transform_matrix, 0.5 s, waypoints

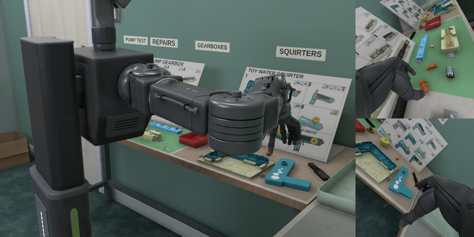R 399 -335 960, 0 0 -100, 97 26 0, 81, tips 13 -10 103, 18 89 104, 3 90 105, -11 90 102, -24 88 86. L 392 555 861, -11 -14 -98, -77 63 0, 28, tips 12 -11 104, 12 -67 105, 5 -37 63, -8 -34 55, -18 -33 50. Base. Camera -367 -953 1323, 55 79 -29, 82 -57 -1
right matrix: -0.260 0.966 -0.003 0.399 0.966 0.260 -0.002 -0.335 -0.001 -0.003 -1.000 0.960; gripper: 0.081; thumb: 0.013 -0.010 0.103; index: 0.018 0.089 0.104; middle: 0.003 0.090 0.105; ring: -0.011 0.090 0.102; little: -0.024 0.088 0.086
left matrix: -0.623 -0.774 -0.113 0.392 -0.762 0.633 -0.135 0.555 0.176 0.002 -0.984 0.861; gripper: 0.028; thumb: 0.012 -0.011 0.104; index: 0.012 -0.067 0.105; middle: 0.005 -0.037 0.063; ring: -0.008 -0.034 0.055; little: -0.018 -0.033 0.050
base: 0.000 0.000 0.000

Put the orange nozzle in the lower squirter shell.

right matrix: -0.260 0.966 -0.004 0.400 0.966 0.260 -0.001 -0.335 0.000 -0.004 -1.000 0.960
left matrix: -0.623 -0.774 -0.114 0.392 -0.763 0.633 -0.133 0.554 0.175 0.004 -0.985 0.819
